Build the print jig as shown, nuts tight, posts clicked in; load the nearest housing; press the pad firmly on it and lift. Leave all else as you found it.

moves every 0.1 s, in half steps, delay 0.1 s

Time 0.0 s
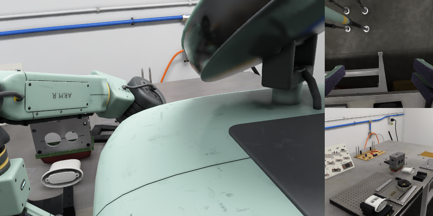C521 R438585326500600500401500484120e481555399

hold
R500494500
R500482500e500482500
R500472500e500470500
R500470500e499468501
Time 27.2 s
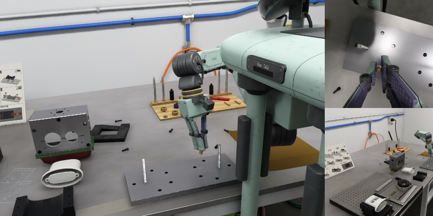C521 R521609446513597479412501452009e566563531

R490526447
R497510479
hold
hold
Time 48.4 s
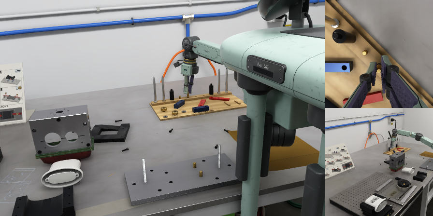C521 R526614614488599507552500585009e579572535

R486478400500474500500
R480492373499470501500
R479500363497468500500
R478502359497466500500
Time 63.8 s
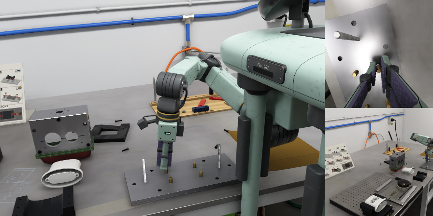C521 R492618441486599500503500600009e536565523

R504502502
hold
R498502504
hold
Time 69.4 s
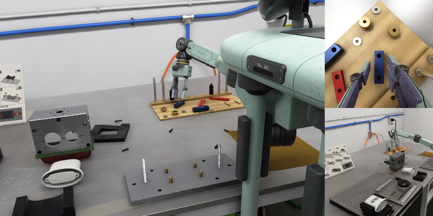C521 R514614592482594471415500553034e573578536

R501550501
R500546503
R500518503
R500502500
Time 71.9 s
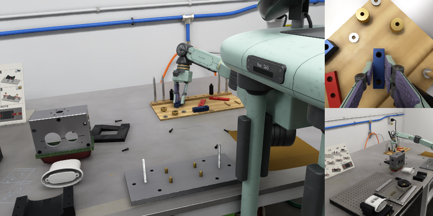C521 R514620592482594471415500553022e575582537

R501468429500488500500e569478490
R502478397500484500500e589472485
R503486377499482501500e589478482
R503494368497480500500e578490482
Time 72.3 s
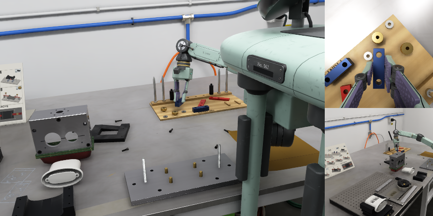C521 R515614576485594471411500545022e587577535

R503494371497480500500e565494482
R503492368497480500500e550492484
R503492371497480500500
R503494368497480500500
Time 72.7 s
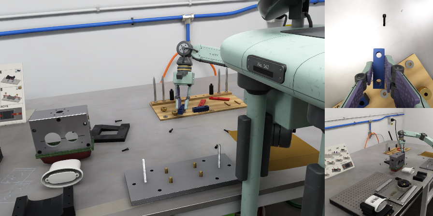C521 R515613549489594469405500532022e601574532

R503494371497480500500
R503494368497480500500
R503494368497480500500e512490492
R502494370497480500500e503486495
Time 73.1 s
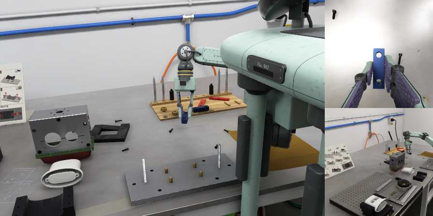C521 R516612523494594468402500519022e607573529

R502494370497480500500e493492501
R503494368497480500500e481502509
R503494368499480501500e474498510
R502492370499480501500e464486508
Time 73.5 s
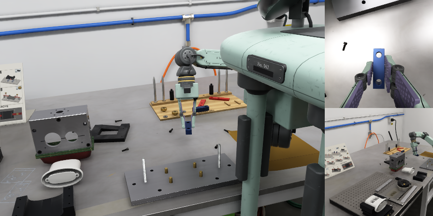C521 R516612495499594467400500505022e606571529

R500492371497480500500e453476507
R502494367497480500500e440470505
R503494371497480500500e429474507
R503494368497480500500e409480509
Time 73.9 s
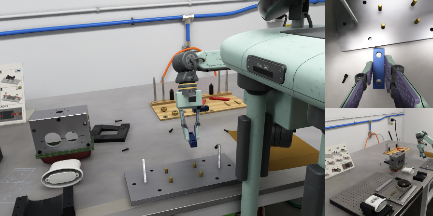C521 R517611469503594467400500491022e596566530

R502496373497482500500e386498513
R502506385497484500500e389500508
R501516408497488500500e402502502
R500512446e440508502
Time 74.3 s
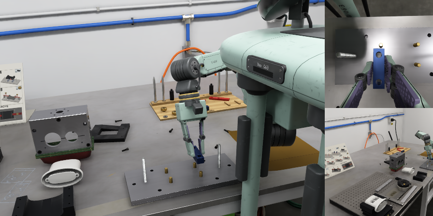C521 R518612444508594468402501478022e575563532

R500504479e476510503
Re500506503
R500498500499500501500
hold
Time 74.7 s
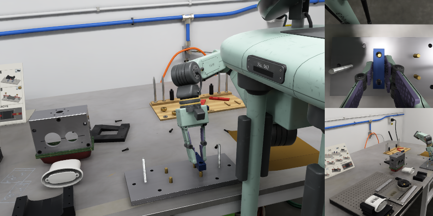C521 R518613440508594467403500477022e567564532

R499506499
R497512500
R499518501
R500520500
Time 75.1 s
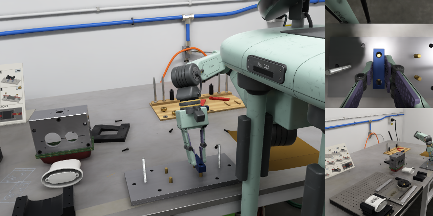C521 R517615440508594467403500477022e567564532

R500522500
R500520500
R500512500
hold
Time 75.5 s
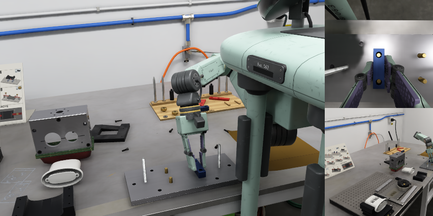C521 R517619440508594467403500477022e567566532

hold
R500500500500500500512
hold
hold
hold
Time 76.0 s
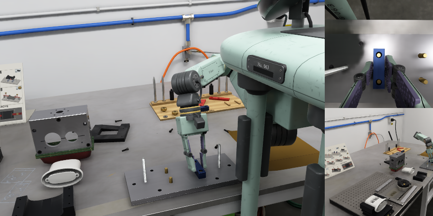C521 R517619440508594467403500477028e567566532

hold
hold
R500482500
R500466506500502500500
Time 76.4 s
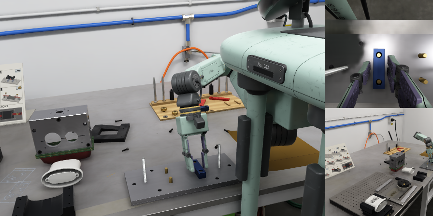C521 R517619440508594467403500477034e567566532

R504462537503514500500
R511470576506526500500
R516484609508538500500
R517494627511544498500e634518491
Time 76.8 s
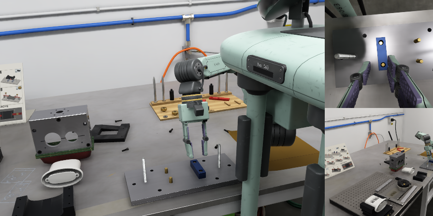C521 R519612450503595468401500490034e577566533

R517500633512546495500e626516482
R517502633510546496500e613516474
R518502634511546498500e600510467
R519502636513546496500
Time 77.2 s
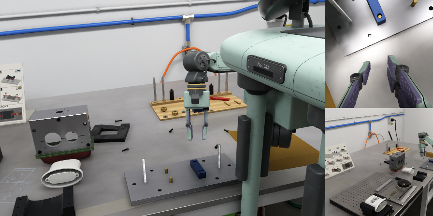C521 R522612478495597475403501523034e603571530

R519500638513548496500
R519500638513548496500
R518500634512546492500
R519502636510546491500
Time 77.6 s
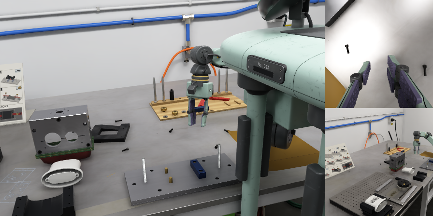C521 R526612506491598485416500554034e619573523

R518502637509548492500
R519500638508548491500
R519500636509548489500
R518502634510546491500
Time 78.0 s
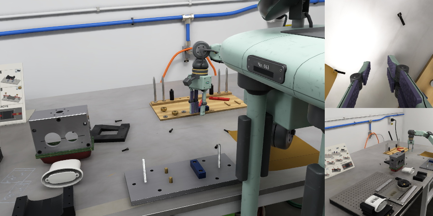C521 R530612534493599491439503579034e621570521

R519502638510548491500
R518504634508546491500
R516514617508538491500
R512526589507526493500
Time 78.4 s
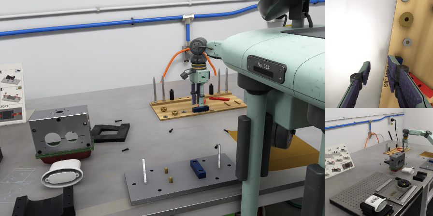C521 R534612561498600497468502595034e616567523

R506522551
hold
R497502503503500500500
hold
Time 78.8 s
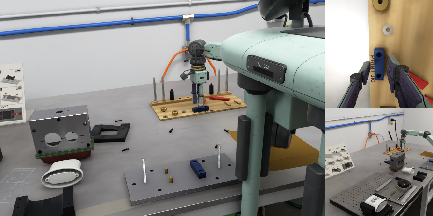C521 R536615570500600500476500597034e612568525

R500506500
R499528501
R497548500
R496540501
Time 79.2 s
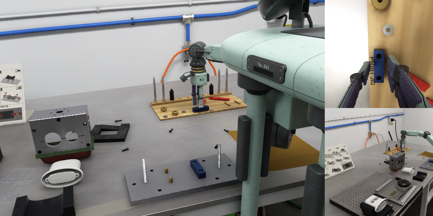C521 R535619570500600500476500597034e613569525

R500518500
R500502500
hold
R499500501500500500478
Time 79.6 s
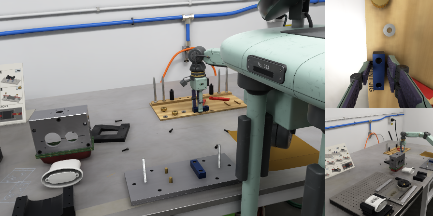C521 R535623570500600500476500597034e613571526

hold
R500500500
hold
hold
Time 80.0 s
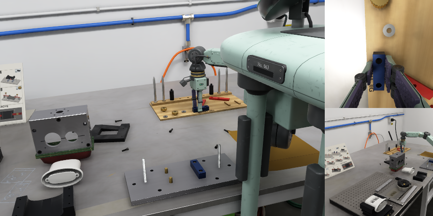C521 R535623571500600500476500597022e613571526

hold
hold
hold
hold
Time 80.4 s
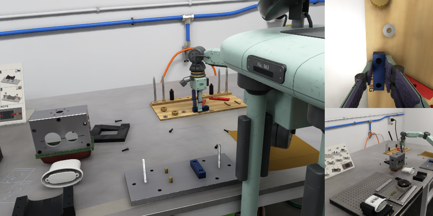C521 R535623571500600500476500597022e613571526

hold
R500484500
R499468493500502500500
R489462464500512500500e502468487
R480468429500524500500
R470478401500534500500
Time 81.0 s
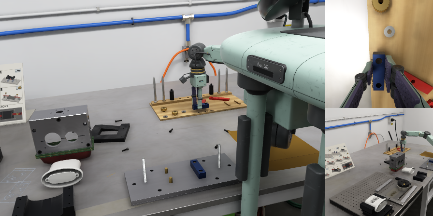C521 R534618568500600500479500598022e613568525

R465488386500540500500e506492492
R463494377499542499500e499496499
R463496375497542500500e491502505
R462492376497542500500e485496508
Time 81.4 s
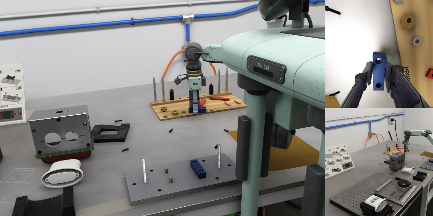C521 R527615545500600501506499600022e614564522

R462494376499542501500e472502514
R460494375499544501500e464498516
R462494376497544500500e451502523
R462494373497544500500e436500525
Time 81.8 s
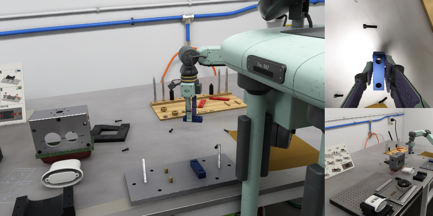C521 R520614520500600501536499593022e609563524

R462494376497542500500e425502527
R462494376499542501500e412500525
R462494376499542501500e401494518
R460494375499544501500e387490512
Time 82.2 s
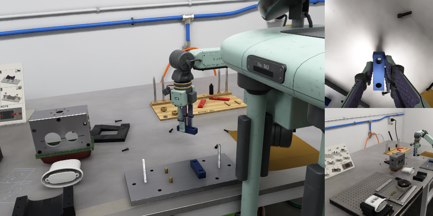C521 R512613494500600501563499578022e594562529

R461494372497544500500e366504509
R462494373497544500500e356508500
R462494373497544500500e352502485
R462494373499544501500e353494468
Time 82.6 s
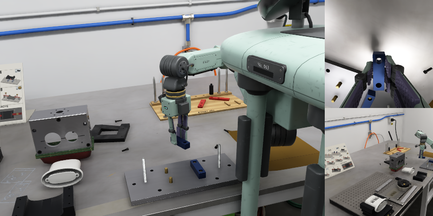C521 R504612468500600501584499555022e568561530

R462496376499542501500e355500455
R465506392499534501500e375506453
R472516415497524500500e399518459
R484514450497512500500e440518475
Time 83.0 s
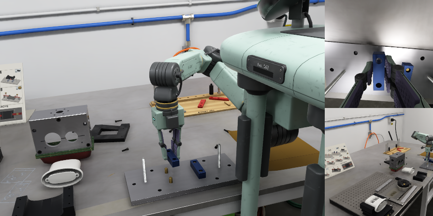C521 R497612443500600501596499528022e539560522

Re476512492
hold
hold
R500506500
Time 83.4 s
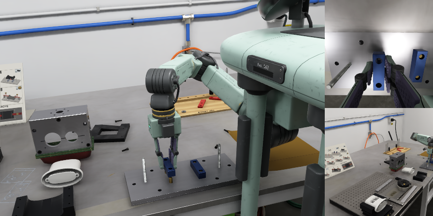C521 R495614437500600500597500523022e531563519

R500512500
R499518501
R499520501
R500522500
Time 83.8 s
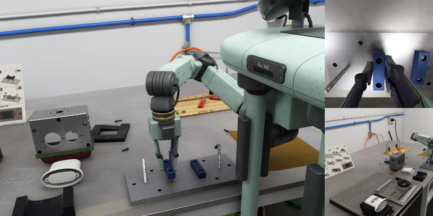C521 R495617437500600500597500523022e531564519

R501520499
R500512500
hold
hold
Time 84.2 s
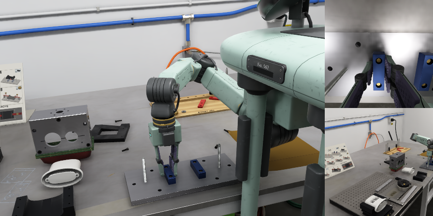C521 R495621437500600500597500523022e531565520

R500502500500500500512
hold
hold
hold
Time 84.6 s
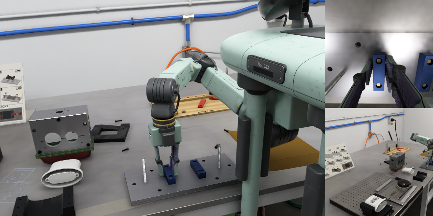C521 R494621437500600500597500523029e531565520

hold
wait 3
R500482500
R500458500
R497418500e505474490
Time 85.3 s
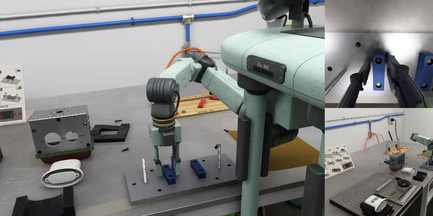C521 R495620437500600500597500523034e531564520

R493390498500496500500e500466482
R472404490500476500500e478476472
R450446483500454500540e451500466
R431478476501438499540e433520461
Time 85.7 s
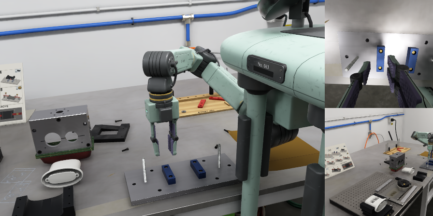C521 R492601436500600499595500530034e530559516

R424494474501430499540e427530458
R419500473501426501540
R417502473500426503540
R418502471499426501540e449514452
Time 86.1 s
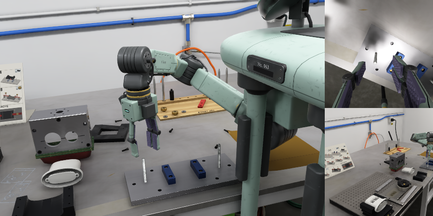C521 R477598431501600500571499570057e516564508

R419502473500428500540e462498451
R419502473500428503537
R418500474500428503500
R419502473500428503500e462504445
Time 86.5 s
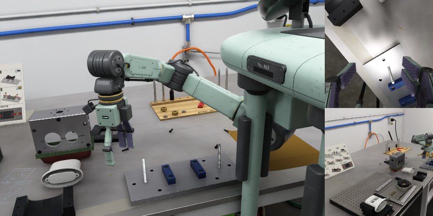C521 R460598426501600500526500597093e506566497

R417504473500432503500e469490442
R408508469500446503500
R397514466500462503500
R382524461500480503500
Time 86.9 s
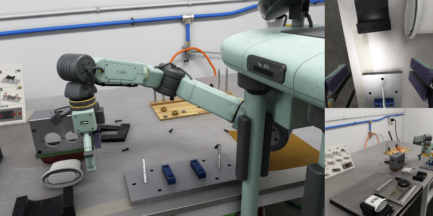C521 R443599420501600500480500598112e499566484

R378532459
R393542464
R419546473
R453534486501500504500
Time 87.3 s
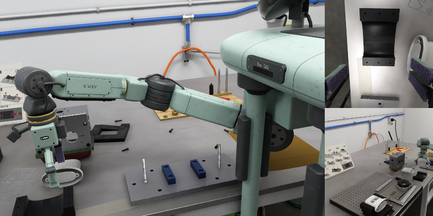C521 R420605412502600500471501596112e490570461

hold
hold
hold
hold
